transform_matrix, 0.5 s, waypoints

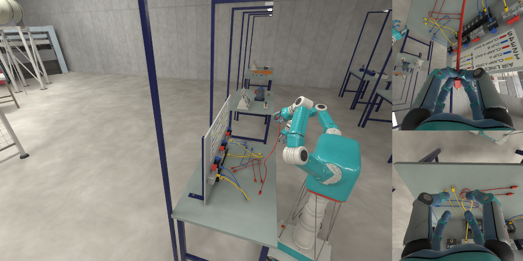R 405 -302 256, 25 7 -97, 45 88 18, 44, tips 0 -29 124, 29 0 123, 0 28 123, -29 0 123. L 379 196 681, 60 -32 -73, -12 87 -48, 11, tips 0 8 121, 8 0 121, 0 -17 123, -17 0 123. Base. Camera 148 1408 1230, 52 -71 -48, -81 -58 -2
right matrix: -0.861 0.446 0.245 0.405 0.476 0.876 0.074 -0.302 -0.182 0.180 -0.967 0.256; gripper: 0.044; thumb: 0.000 -0.029 0.124; index: 0.029 0.000 0.123; middle: 0.000 0.028 0.123; ring: -0.029 0.000 0.123
left matrix: -0.790 -0.121 0.600 0.379 -0.379 0.867 -0.324 0.196 -0.481 -0.484 -0.731 0.681; gripper: 0.011; thumb: 0.000 0.008 0.121; index: 0.008 0.000 0.121; middle: 0.000 -0.017 0.123; ring: -0.017 0.000 0.123
base: 0.000 0.000 0.000

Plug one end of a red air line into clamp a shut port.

right matrix: -0.860 0.446 0.247 0.403 0.476 0.876 0.074 -0.302 -0.184 0.181 -0.966 0.257
left matrix: -0.789 -0.121 0.602 0.376 -0.379 0.867 -0.324 0.196 -0.483 -0.484 -0.730 0.681; gripper: 0.000; thumb: 0.000 -0.009 0.109; index: -0.019 0.000 0.100; middle: 0.000 0.014 0.101; ring: 0.014 0.000 0.101
base: 0.043 0.000 -0.021
